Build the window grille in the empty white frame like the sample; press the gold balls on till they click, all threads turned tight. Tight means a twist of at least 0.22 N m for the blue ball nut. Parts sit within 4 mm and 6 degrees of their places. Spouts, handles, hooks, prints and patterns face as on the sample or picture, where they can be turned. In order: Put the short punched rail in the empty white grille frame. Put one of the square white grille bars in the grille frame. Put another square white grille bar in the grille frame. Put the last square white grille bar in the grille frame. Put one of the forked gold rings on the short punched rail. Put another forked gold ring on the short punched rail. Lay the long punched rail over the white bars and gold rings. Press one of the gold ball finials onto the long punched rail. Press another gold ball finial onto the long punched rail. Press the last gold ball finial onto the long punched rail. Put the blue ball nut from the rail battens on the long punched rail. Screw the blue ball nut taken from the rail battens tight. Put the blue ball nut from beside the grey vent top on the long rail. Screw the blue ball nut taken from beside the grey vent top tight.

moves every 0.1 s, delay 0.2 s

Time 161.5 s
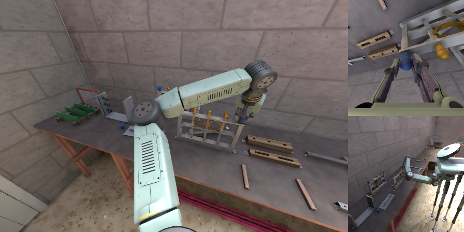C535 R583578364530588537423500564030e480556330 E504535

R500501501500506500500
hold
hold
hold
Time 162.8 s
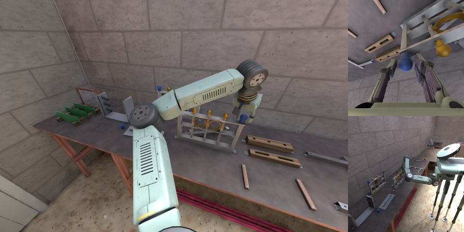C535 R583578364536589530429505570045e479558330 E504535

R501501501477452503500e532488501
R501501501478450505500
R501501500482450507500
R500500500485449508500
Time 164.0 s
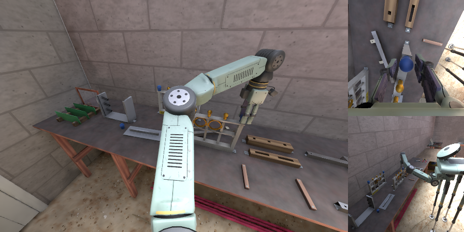C535 R583579365500600500491500400045e505543328 E504535

R500500500500448500500
R500500500500448500500e499498499
R500500500500449500500
R500500500500449500500e499497498
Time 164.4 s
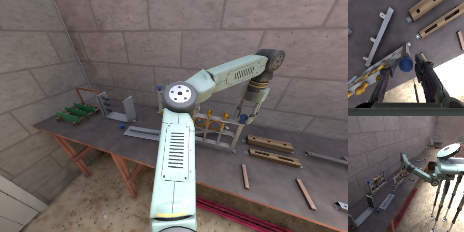C535 R583579365500600500570500428045e504540326 E504535

R500499500500449500500e500502501
R500500500500448500500
R500501500500449500500e500497498
R500500500500449500500e500502501
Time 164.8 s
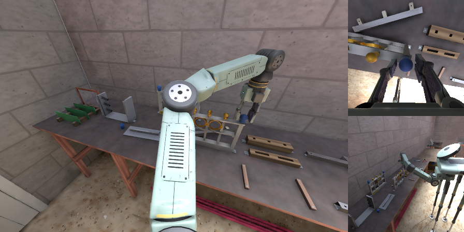C535 R583578365500600500600500498045e504540326 E504535

R500500500500449500500
R500500500500449500500e501499500
R500499500500449500500e501504502
R500500500500451500500
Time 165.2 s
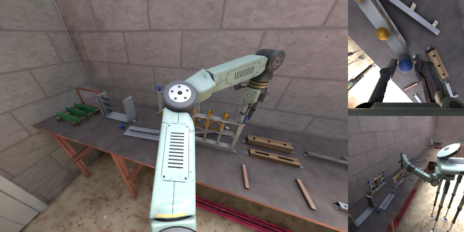C535 R583579365500600500579500561045e504539326 E504535

R500501500500469500500
R500500500500489500500
R500500500
hold
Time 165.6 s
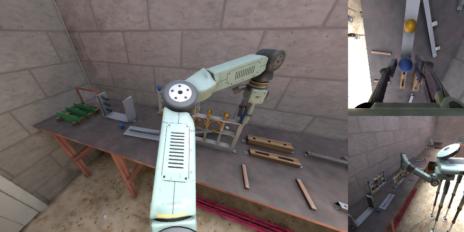C535 R583579365500600500518500598045e504539326 E504535

hold
hold
R500500500500522500460
R500500500500544500460
R500500500500553500460
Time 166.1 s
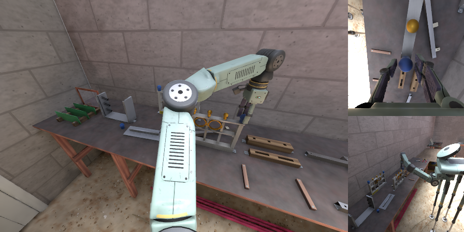C535 R583579365500600500516500599045e504539326 E504535

R500500500500553500460
R500501500500553500500
R500501501500553500500
R500501501500552500500
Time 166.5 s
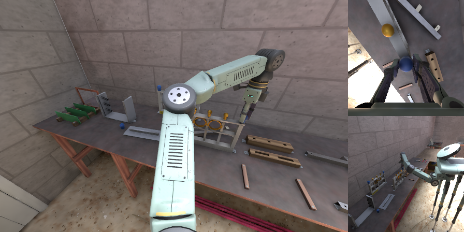C535 R583578365500600500571500571032e504542328 E504535

R500501501501552500500
R501501501500553500500
R501501501500552500500
R501501501500553500500e502510504
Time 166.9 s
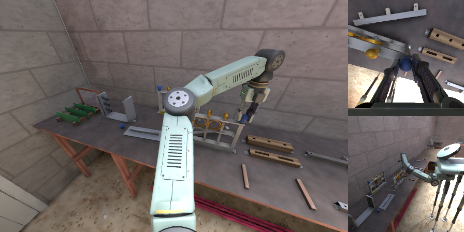C535 R583579365500600500600500499031e505546329 E504535

R500501501500552500500
R500501501500553500500
R500501501500553500500
R501501501500553500500e499499499
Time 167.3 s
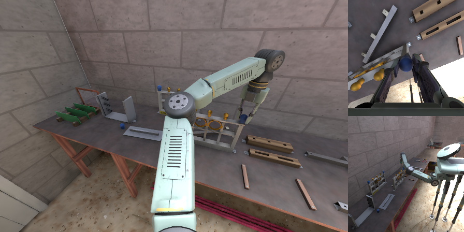C535 R583579365500600500570500428031e506550331 E504535

R501501501500553500500
R500501501500553500500
R500501501500552500500
R500501500500552500500e499497499
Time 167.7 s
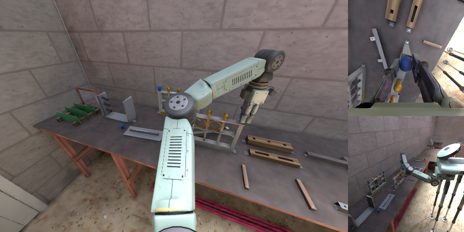C535 R583579365500600500487500401031e506550331 E504535

R500501500500553500500e498493497
R500501501500553500500
R500501501500553500500
R500501501500552500500
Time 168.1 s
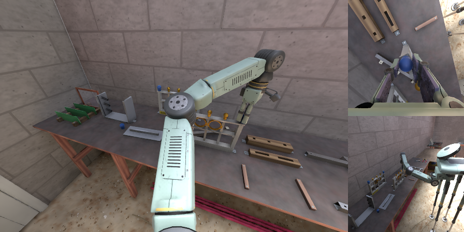C535 R583579365500600500428500431030e506550331 E504535

R500501501500554500500e499497499
R500501501500553500500
R500501501500553500500
R500501501500552500500
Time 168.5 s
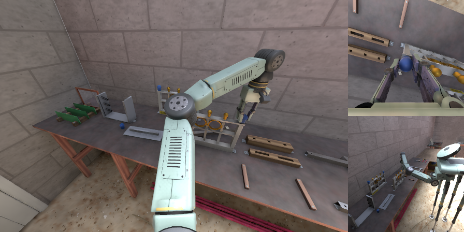C535 R583579365500600500401500513030e506550331 E504535

R500501501500549500500
R500501501500530500500
R500501501500512500500
hold
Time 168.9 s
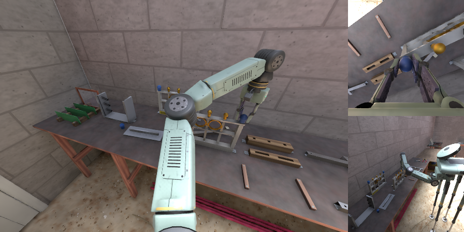C535 R583579365500600500438500578030e506552332 E504535

hold
R500501501500477500510
R500501501500456500500
R500500501500448500500
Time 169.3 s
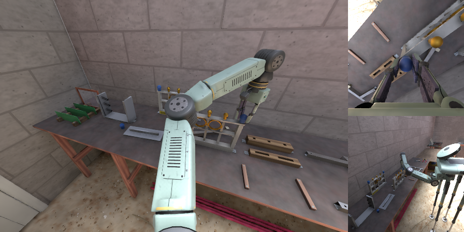C535 R583579365500600500447500585030e506552332 E504535

R500499500500448500500
R500500500500449500500
R500500500500449500500
R500500500500448500500
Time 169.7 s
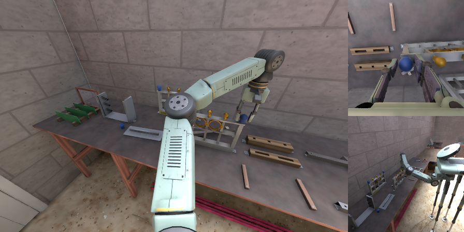C535 R583579365500600500407500538041e506550331 E504535

R500499500500447500500
R500500500500449500500
R500500500500449500500
R500500500500448500500
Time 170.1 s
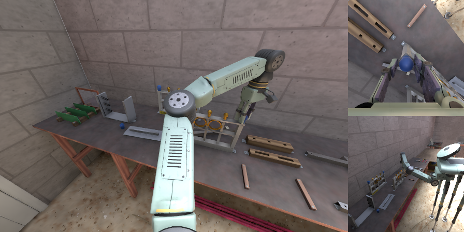C535 R583579365500600500412500453041e505547330 E504535

R500500500500449500500
R500500500500447500500e497488494
R500500500500448500500
R500500499500448500500
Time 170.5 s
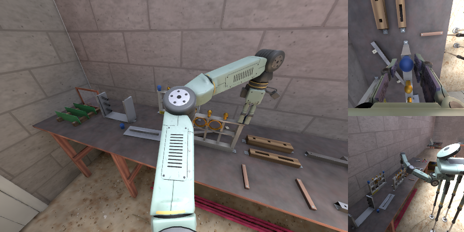C535 R583579365500600500470500405041e505544328 E504535

R500500500500449500500e499497498
R500500500500447500500e499501500
R500500500500447500500
R500500500500448500500e499499500
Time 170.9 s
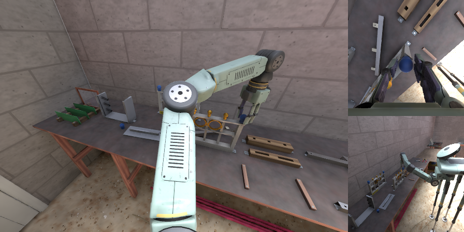C535 R583579365500600500545500411041e504540326 E504535

R500499500501448500500e499502501
R500500500500449500500
R500500500500449500500e500502501
R500500500500449500500
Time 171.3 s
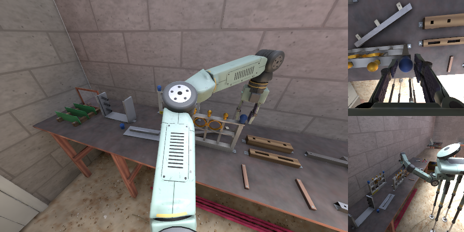C535 R583579365500600500592500460041e504540327 E504535

R500501500500449500500
R500500500500448500500e500502501
R500499500500455500460
R500501501500492500500
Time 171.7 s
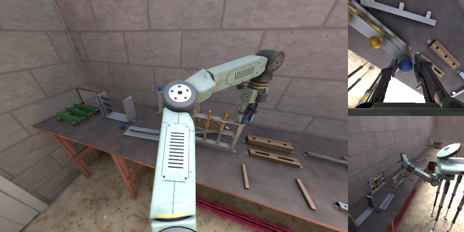C535 R583579365500600500590500544041e504539326 E504535

R500500500500530500500
R500500500500548500500
R500500501500553500500
R500500501500554500500
